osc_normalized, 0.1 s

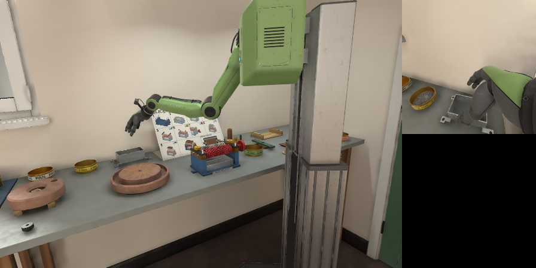R 683 -341 173, 46 25 -85, 55 -83 5, 75, tips 15 2 124, 24 91 125, 6 91 125, -10 40 66. Base. Camera 194 787 438, 10 -96 -25, -99 -9 -5

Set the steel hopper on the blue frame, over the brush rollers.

[0.000, 0.001, -0.059, 0.000, 0.000, 0.000, -0.55, 0.000, 0.000, 0.000, 0.000, 0.000, 0.000, 0.000, 0.000, 0.000, 0.000, 0.000, 0.000, 0.000, 0.000, 0.000]
